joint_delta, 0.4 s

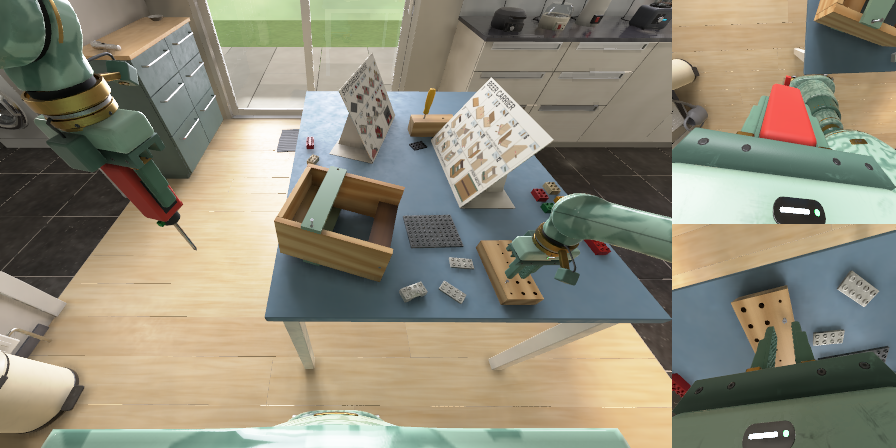R joints 73 68 -95 90 102 -76 -134, 430 -441 87, 0 -1 -100, 0 100 -1, 22. L joints 120 60 -100 117 144 -115 79, 401 273 377, 1 -2 -100, -26 -96 2, 42. Torso joints 382. Base. Head 0 50. Camera 128 0 634, 64 0 -77, 0 -100 0

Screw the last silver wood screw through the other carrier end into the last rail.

R458476498464467557477500 L501500500500502499501490 B500500500
